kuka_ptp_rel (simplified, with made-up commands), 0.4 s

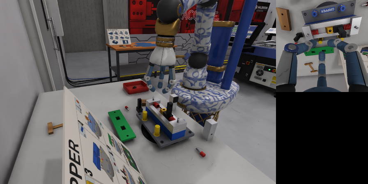R joints -27 19 -18 92 4 69 -25, 513 96 175, 3 -3 -100, 83 55 1, 31, tips 0 -24 147, 20 12 146, -20 11 147. Torso joints 487. Base. Camera 899 411 394, -60 -67 -44, -75 66 2

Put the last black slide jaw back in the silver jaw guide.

PTP_REL {A1 7.23, A2 -2.12, A3 1.20, A4 4.48, A5 0.06, A6 -2.38, A7 -22.25}
